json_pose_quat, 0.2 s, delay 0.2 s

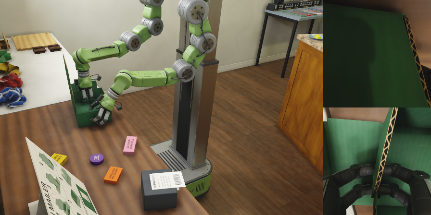R 532 -99 9, 0 0 -100, 6 100 0, 0, tips 19 -8 130, 18 5 130, -18 5 128, -18 -10 129. L 577 135 22, 67 -3 -74, 5 100 1, 22, tips 18 20 130, 18 -19 131, -18 -15 128, -18 17 129. Base. Camera 913 1331 800, -45 -74 -50, -87 50 3
{"right": {"position": [0.532, -0.099, 0.009], "rotation": [0.000, -0.029, -1.000, 0.000], "gripper": 0.000, "thumb": [0.019, -0.008, 0.130], "index": [0.018, 0.005, 0.130], "middle": [-0.018, 0.005, 0.128], "ring": [-0.018, -0.010, 0.129]}, "left": {"position": [0.577, 0.135, 0.022], "rotation": [0.359, 0.024, 0.933, -0.006], "gripper": 0.022, "thumb": [0.018, 0.020, 0.130], "index": [0.018, -0.019, 0.131], "middle": [-0.018, -0.015, 0.128], "ring": [-0.018, 0.017, 0.129]}, "base": [0.000, 0.000, 0.000]}

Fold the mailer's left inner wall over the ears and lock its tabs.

{"right": {"position": [0.530, -0.100, 0.010], "rotation": [0.000, -0.024, -1.000, 0.000], "thumb": [0.019, 0.004, 0.122], "index": [0.019, -0.014, 0.116], "middle": [-0.017, -0.016, 0.111], "ring": [-0.017, 0.014, 0.110]}, "left": {"position": [0.577, 0.134, 0.029], "rotation": [0.365, 0.026, 0.931, -0.010], "gripper": 0.000, "thumb": [0.018, 0.008, 0.125], "index": [0.018, -0.004, 0.123], "middle": [-0.018, -0.004, 0.123], "ring": [-0.018, 0.005, 0.123]}, "base": [0.000, 0.000, -0.001]}
